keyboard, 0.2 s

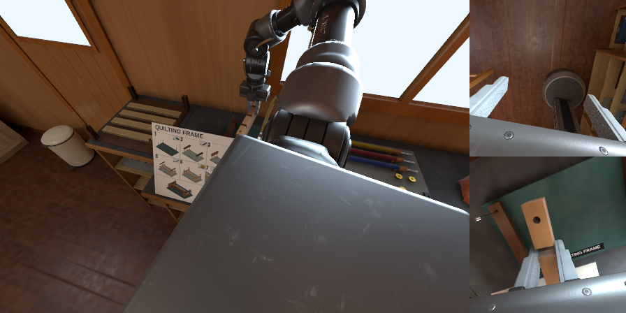R 79 507 636, 1 100 0, 92 -1 -39, 22. L -584 283 -161, 0 100 0, 44 0 90, 110. Base. Head -64 53. Camera 700, 0 80 61, 100 0 0

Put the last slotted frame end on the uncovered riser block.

R> a30 f4 w22 q4 x22
